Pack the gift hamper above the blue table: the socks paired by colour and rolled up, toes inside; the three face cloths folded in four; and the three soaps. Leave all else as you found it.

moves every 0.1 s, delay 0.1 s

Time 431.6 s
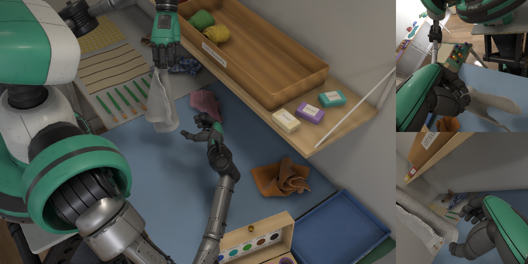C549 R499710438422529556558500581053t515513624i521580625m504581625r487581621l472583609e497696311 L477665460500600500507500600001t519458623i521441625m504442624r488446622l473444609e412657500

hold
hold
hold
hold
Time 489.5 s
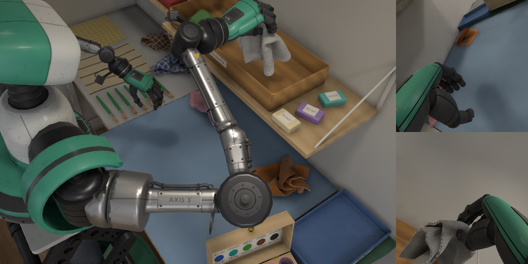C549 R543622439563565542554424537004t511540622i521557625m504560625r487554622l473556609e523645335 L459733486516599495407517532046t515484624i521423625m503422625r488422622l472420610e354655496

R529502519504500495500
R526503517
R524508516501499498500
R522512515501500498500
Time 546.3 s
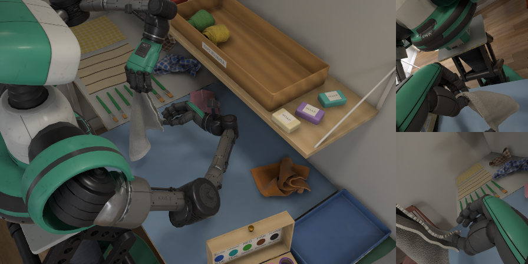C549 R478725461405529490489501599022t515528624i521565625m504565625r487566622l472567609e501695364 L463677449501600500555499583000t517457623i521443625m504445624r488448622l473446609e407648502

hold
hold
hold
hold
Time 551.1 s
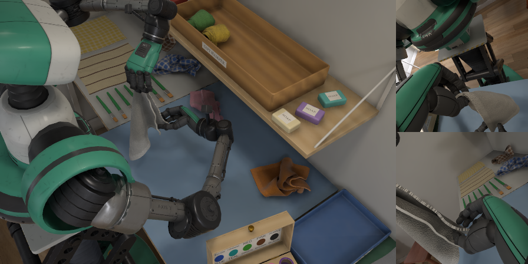C549 R474725455405529490490501599015t515533623i521562625m504564625r487562622l472563610e501698357 L463677449501600500555499583000t517457623i521443625m504445624r488448622l473446609e407648502

Rt501514496i500494498m500497499r500497500l500497500
hold
Ri500495499m500497499r500498500l500498500
Rt501506498i499495499m500497499r500498500l500498500
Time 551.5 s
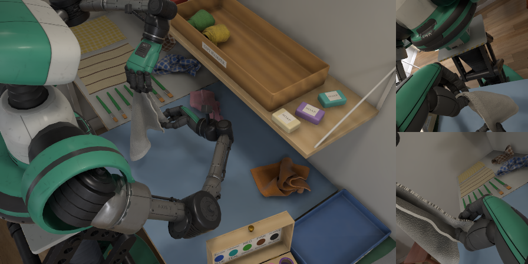C549 R474725455405529490490501599003t516542621i521558624m504561624r487559622l472561610e501698357 L463677449501600500555499583000t517457623i521443625m504445624r488448622l473446609e407648502

hold
Rr500498500l500498500
Rt501507498i500494498m500498500
hold
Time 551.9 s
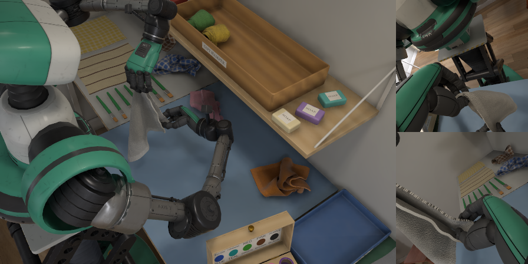C549 R474725455405529490490501599002t515542622i520558624m504558624r487556622l472558610e501698357 L463677449501600500555499583000t517457623i521443625m504445624r488448622l473446609e407648502

hold
Rt501507497i500493498m500498499r500499500l500499500
hold
Rt501508497
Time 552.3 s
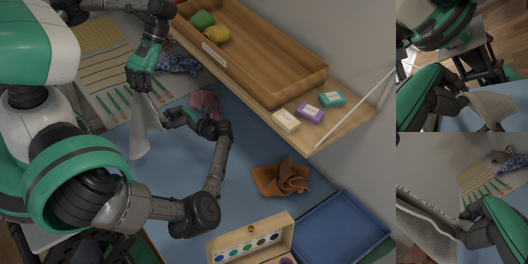C549 R474725455405529490490501599001t516542622i521558625m504558624r487555622l473557610e501698357 L463677449501600500555499583000t517457623i521443625m504445624r488448622l473446609e407648502

hold
hold
Rr500499500
hold
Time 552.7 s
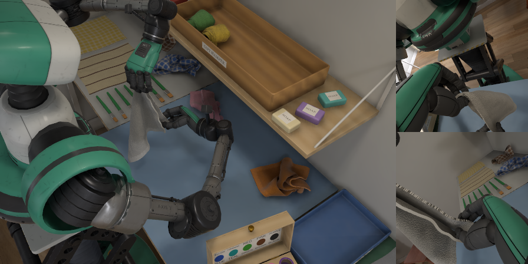C549 R474725455405529490490501599001t516542622i521558625m504558624r487555622l473557610e501698357 L463677449501600500555499583000t517457623i521443625m504445624r488448622l473446609e407648502

hold
hold
hold
hold
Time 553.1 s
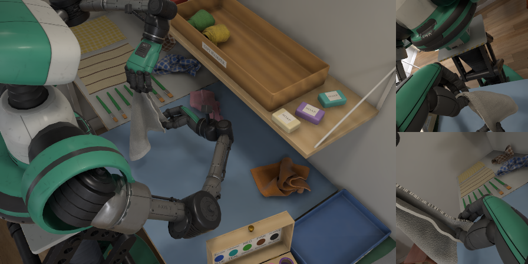C549 R474725455405529490490501599001t516542622i521558625m504558624r487554622l473557610e501698357 L463677449501600500555499583000t517457623i521443625m504445624r488448622l473446609e407648502

hold
hold
hold
hold
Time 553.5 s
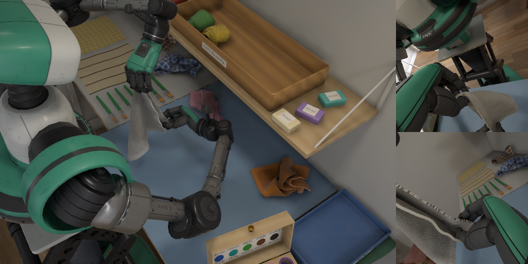C549 R474725455405529490490501599001t516542622i521558625m504558624r487554622l473557610e501698357 L463677449501600500555499583000t517457623i521443625m504445624r488448622l473446609e407648502

hold
hold
hold
hold
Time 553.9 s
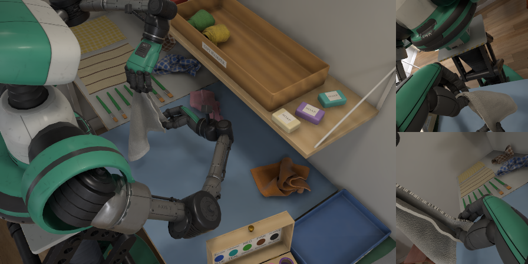C549 R474725455405529490490501599001t516542622i521558625m504558624r487554622l473557610e501698357 L463677449501600500555499583000t517457623i521443625m504445624r488448622l473446609e407648502

hold
hold
R499499497500500498500 L496500498500503500500
R499498495501500495500 L491501495500506500500
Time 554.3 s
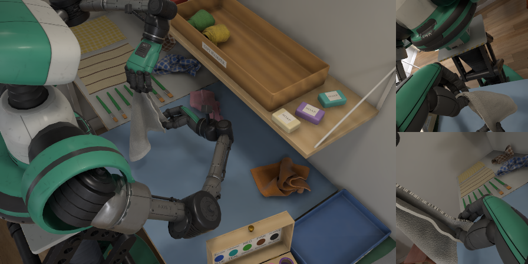C549 R473725455405529490490501599001t516542622i521558625m504558624r487554622l473557610e502698356 L462677449501600500556499583000t517457623i521443625m504445624r488448622l473446609e407648502

R499497492501500492500 L485502492500510500500
R500496490501500490500 L482503491500512501500
R500496490501501488500 L481504491500513501500e499498500
R501496490501501488500 L482505491500513500500e501499499
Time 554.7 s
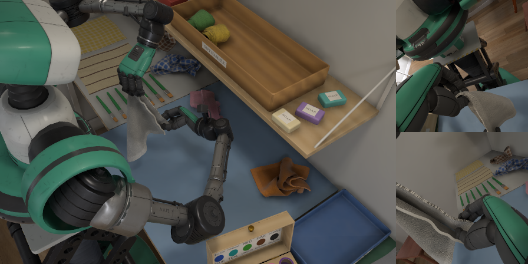C549 R474724452409541490490501599001t516542622i521558625m504558624r487554622l473557610e505696350 L456678445500600500568500574000t517457623i521443625m504445624r488448622l473446609e407649502

R502495491501500489500 L483505492500514500500e501502500
R502496491501500489500e511489487 L484506493500514501500e502504499
R503494492501500489500 L486505494500513501500
R503493492501500488500 L487506493500513500500
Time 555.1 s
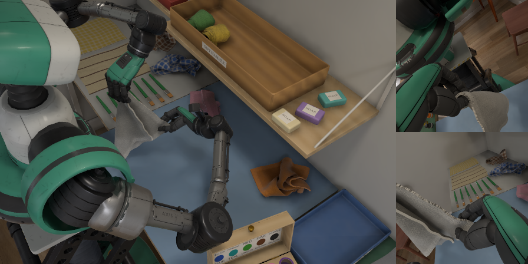C549 R475723448418556492491501600001t516542622i521558625m504558624r487554622l473557610e509691344 L449681442500600500581500559000t517457623i521443625m504445624r488448622l473446609e408649502

R503494492501500488500 L487507493500514500500
R504494493501500489500i499493498 L488507494500514500500
R505494494501500489500m500498500 L490507495499513501500e503497500
R506493494501501489500l500499500 L491508496499513501500e504490499
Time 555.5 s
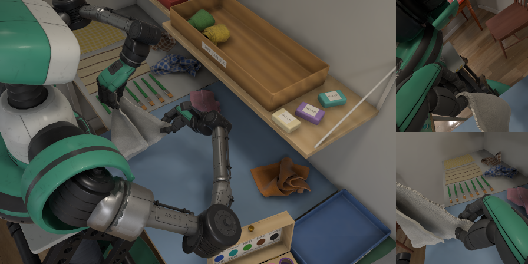C549 R477721445428569493491501600001t515542622i521558625m504558624r487554622l473557610e512687340 L444684439501600500591499542000t517457623i521443625m504445624r488448622l473446609e410650501

R506493494501501488500 L493509497500513500500e504487499
R506493494501500488500t501509497i499492498m500498499 L494509497500513500500e506490498
R507492495501500489500 L496509497500514500500m500501500e508489497
R508493495500500489500r500499500 L497510497500514500500e509488496
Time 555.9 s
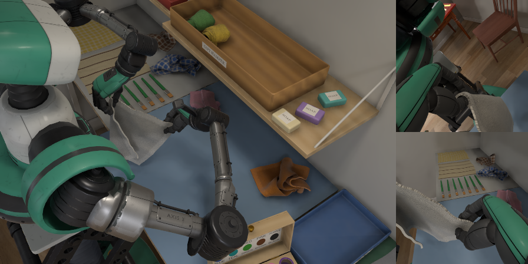C549 R480718443441581495492501600001t515541622i521558625m504557624r487554622l473556610e515682337 L441688438500600500597500523000t517457623i521443625m504446624r488448622l473446609e412646500

R508492496501500488500t502510496i500492497m500497499l500499500 L498510498500513500500e508486496
R508493496501500488500 L498511499500513500500i499508498e508489496
R508493496501501489500 L499511499500513500500e509491496
R509492497501501489500 L500510499500514500500t499491497e510487495
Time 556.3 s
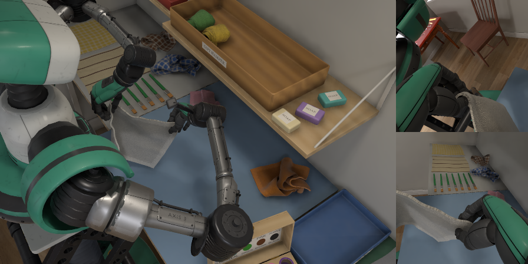C549 R484716441454589496492501600000t515541622i521557625m504556624r487553622l473555610e516678336 L441692437500600500600500506000t517457623i521443625m504446624r488448622l473446609e415642499

R509493496500500489500 L501511500500514500500i500508497r500501500e511488493
R509491497501500488500 L503511500500513500500t500490496m500501500l500501500e512487491
R509492497501500488500 L504512499500513500500i500509497e512486492
R509493496501500489500 L504513499500513500500e513490491
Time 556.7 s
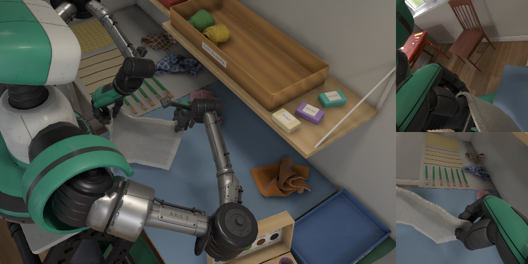C549 R488713440469595497493501600000t515541622i521557625m504556624r487553622l473555610e518675334 L441697437500600500599500486000t517457623i521443626m504446624r488449622l473447609e419637496

R510490497501500489500 L505511500500514500500e513493491
R509493497501501488500 L506513500500514500500
R510491498501501488500 L508512500500513500500
R509492497500500489500 L508512500500513500500
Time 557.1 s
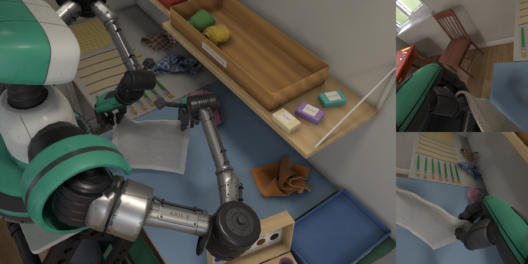C549 R493710439486599499494500600000t515541622i521557625m504556624r487553622l473555610e519671333 L443702437499600500594500467000t517458623i521443626m504447624r488449622l473447609e425634493

R507494497500500491500 L507510500500511500500
R506495498501500493500 L506507500500508499500t499490496
hold
R501498500500500499500 L501501499500501500500
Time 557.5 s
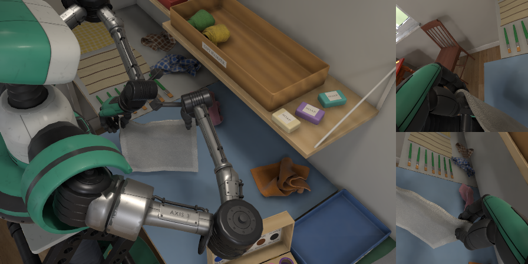C549 R497707438500600500494500600000t515541622i521557625m504556624r487553622l473555610e520668332 L447707437500600500588500452000t517458623i521443626m504447624r488449622l473447609e429637491

hold
hold
hold
hold
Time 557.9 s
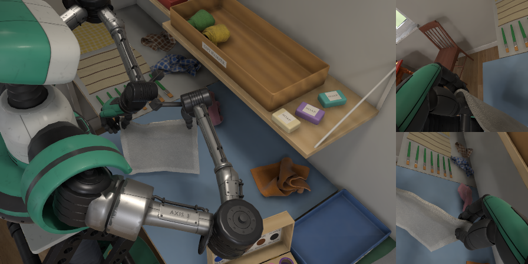C549 R497707438500600500494500600000t515541622i521557625m504556624r487553622l473555610e520668332 L447707437499600500587500451000t517458623i521443626m504447624r488449622l473447609e429637490

L499499500
hold
hold
hold
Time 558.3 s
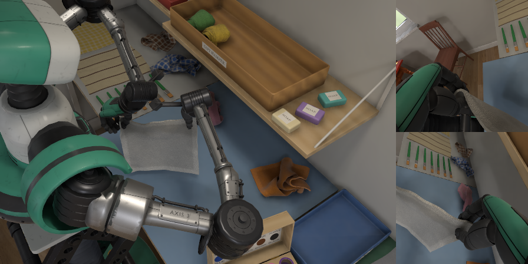C549 R497707438500600500494500600000t515541622i521557625m504556624r487553622l473555610e520668332 L447707437500600500587500452000t517458623i521443626m504447624r488449622l473447609e429637490

hold
L500500500
hold
hold
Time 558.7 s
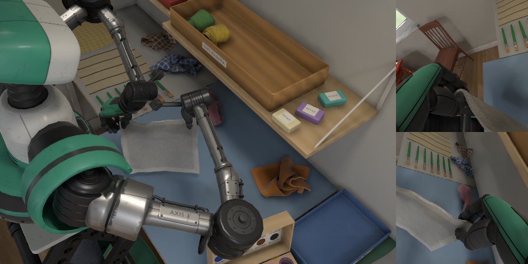C549 R497707438500600500494500600000t515541622i521557625m504556624r487553622l473555610e520668332 L447707437500600500587500452000t517458623i521443626m504447624r488449622l473447609e429637490

hold
hold
hold
hold
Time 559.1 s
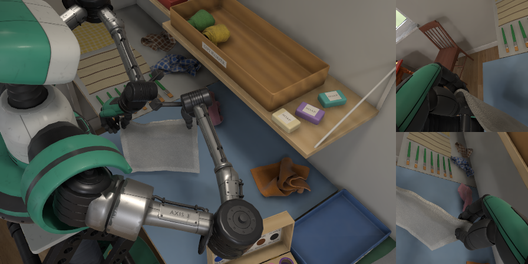C549 R497707438500600500494500600000t515541622i521557625m504556624r487553622l473555610e520668332 L447707437500600500587500452000t517458623i521443626m504447624r488449622l473447609e429637490

hold
hold
hold
hold
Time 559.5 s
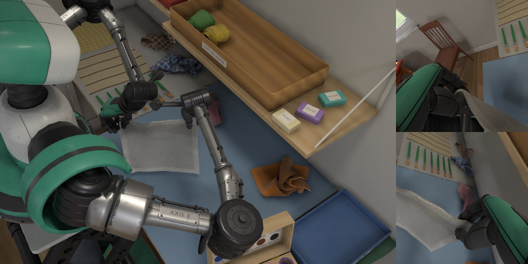C549 R497707438500600500494500600000t515541622i521557625m504556624r487553622l473555610e520668332 L447707437500600500587500452000t517458623i521443626m504447624r488449622l473447609e429637490

hold
R500505500 L499504500
R500510501 L498509501
R502515502 L497514502500501499500
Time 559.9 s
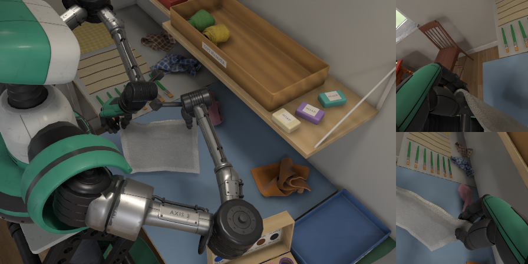C549 R497708438500600500494500600000t515541622i521557625m504556624r487553622l473555610e520669332 L447708437499600500588500452000t517458623i521443626m504447624r488449622l473447609e429638491

R503518503 L497517504
R503518507 L497517507499501500500e496505504
R502516511499500500500e500505512 L498516511498501500500
R500515515498500500500 L498515515498500500500
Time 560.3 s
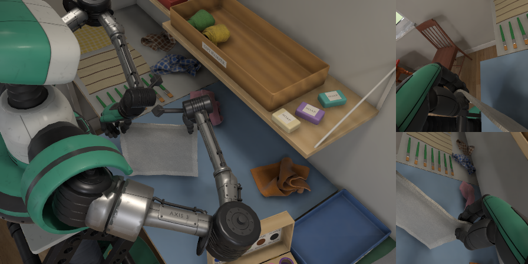C549 R498716440500600500494500600000t515541622i521557625m504556624r487553622l473555610e519673335 L446715439500600499587499450000t517458623i521443626m504447624r488449622l473447609e428640492

R500512517498500499500 L499514517498500500500
R499514517498500499500 L499514517498500500500
R500513517 L499512517499499500500
R500512517499500500500 L500512517499499500500
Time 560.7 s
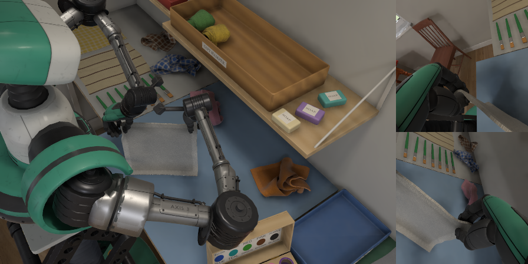C549 R498721446500600497494503600000t515541622i521557625m504556624r487553622l473555610e519674341 L445721445500600496587498450000t517458623i521443626m504447624r488449622l473447609e423642495

R500512517 L500512517499499500500
R500512517 L499513516
R500513516 L499514515500499500500
R500514515 L499514515500499500500
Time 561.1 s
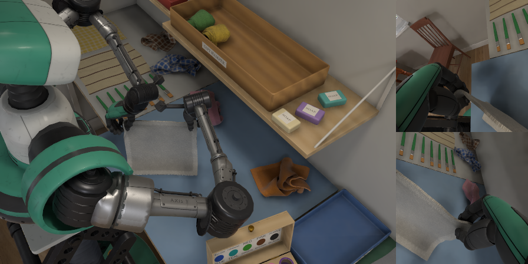C549 R498726453500600495494505600000t515541622i521557625m504556624r487553622l473555610e517676349 L445726452500600495588497452000t517458623i521443626m504447624r488449622l473447609e418644498

R500515515 L500514515500498500500
R500515515500500500500 L499514515
R500514514 L499515514500499500500
R501514514 L499515514500499500500
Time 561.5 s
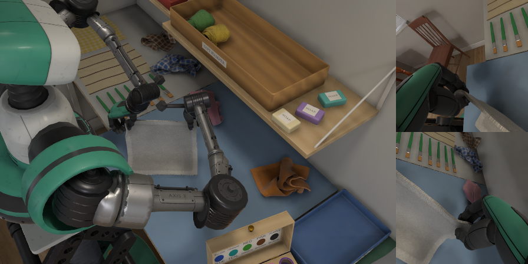C549 R497733461500600495494505600000t515541622i521557625m504556624r487553622l473555610e514680356 L445733459500600495589497454000t517458623i521443626m504447624r488449622l473447609e414648500

R501515515 L500515514500499500500
R500515515 L500515515500498500500
R500514515 L499515515
R500514515 L499514515e497502501
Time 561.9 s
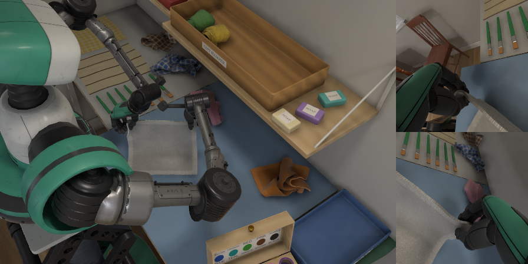C549 R497740467500600495494505600000t515541622i521557625m504556624r487553622l473555610e511682363 L445740466500600494590498456000t517458623i521443626m504447624r488449622l473447609e412650500

R500514515 L499514515501499500500
R500514515 L500514514500498500500
R501514515 L500514515500498500500
R500515515e491501516 L499515515500498500500
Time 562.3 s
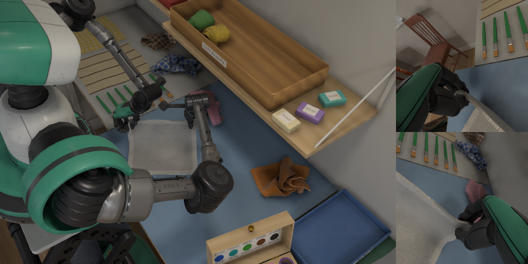C549 R497746473500600495494505600000t515541622i521557625m504556624r487553622l473555610e507684369 L445746472500600494590498457000t517458623i521443626m504447624r488449622l473447609e411652501

R500514514 L499514514
R500511511 L499512511
R500508508 L500508508501499500500
R501504504 L500504504
